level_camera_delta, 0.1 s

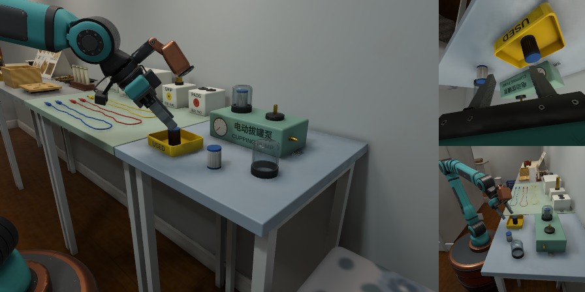R -116 188 651, 59 79 16, -26 0 97, 62. Camera 275, 0 36 93, 100 -1 0

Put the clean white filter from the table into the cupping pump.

R540498453500510499500
